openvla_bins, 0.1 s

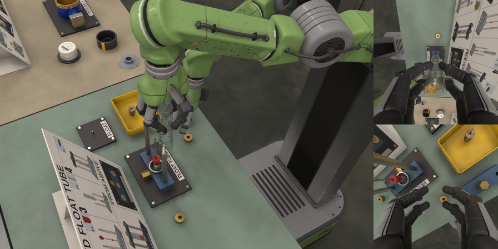R -26 -6 1099, -24 67 70, 11 -70 71, 27, tips 18 -21 146, 18 21 146, -18 21 147, -18 -21 147. L -45 -8 828, -1 61 79, -88 38 -30, 10, tips 18 13 146, 18 -13 146, -18 -12 147, -18 11 146. Base. Camera 962, 2 -61 -79

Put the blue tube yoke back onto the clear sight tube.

127 116 140 125 155 148 54 128 128 128 128 128 128 128 128 128 128 128 128 122 120 134 128 128 128 0 128 128 128 128 128 128 128 128 128 128 128 128 128 128 128
